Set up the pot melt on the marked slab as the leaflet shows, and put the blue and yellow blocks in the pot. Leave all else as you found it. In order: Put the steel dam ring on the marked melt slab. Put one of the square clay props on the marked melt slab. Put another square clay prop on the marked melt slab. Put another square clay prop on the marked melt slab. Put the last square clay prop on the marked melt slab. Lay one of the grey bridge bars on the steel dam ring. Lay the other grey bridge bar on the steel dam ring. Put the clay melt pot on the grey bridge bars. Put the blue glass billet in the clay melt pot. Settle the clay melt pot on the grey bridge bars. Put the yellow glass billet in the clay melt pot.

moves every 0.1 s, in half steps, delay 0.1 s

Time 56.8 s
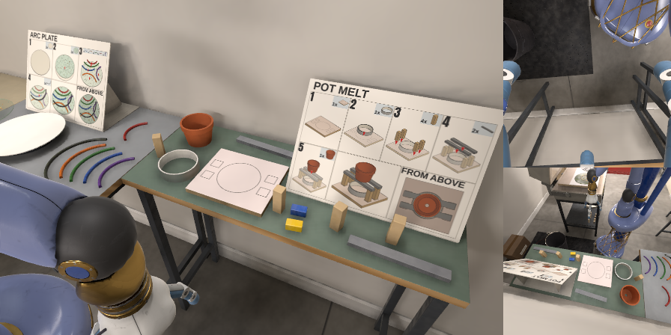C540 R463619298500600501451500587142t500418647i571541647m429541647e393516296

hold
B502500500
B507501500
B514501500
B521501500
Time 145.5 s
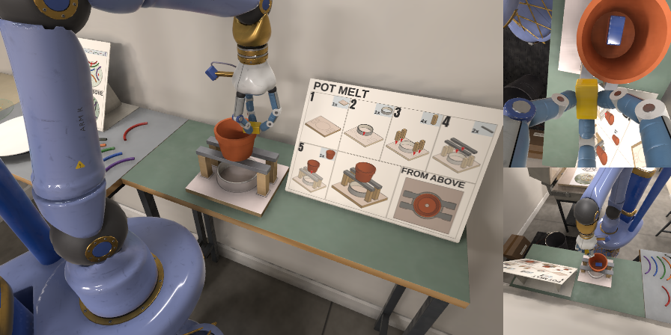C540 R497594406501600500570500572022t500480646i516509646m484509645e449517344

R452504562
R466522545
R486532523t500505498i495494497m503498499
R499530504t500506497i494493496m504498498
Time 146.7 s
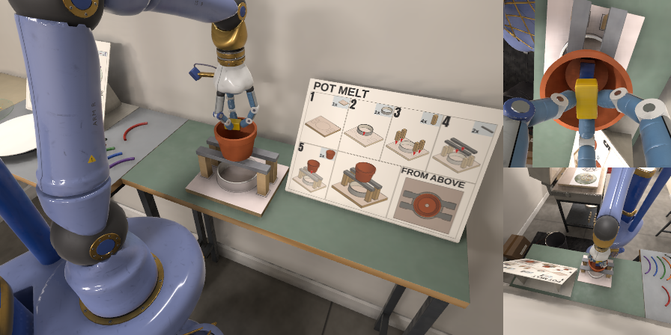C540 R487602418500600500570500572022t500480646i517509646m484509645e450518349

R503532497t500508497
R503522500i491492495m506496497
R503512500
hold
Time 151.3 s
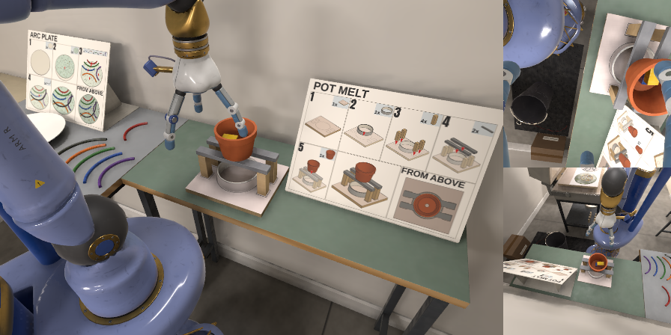C540 R473585389500600500570500571142t500418646i571541647m428541647e427516324

done
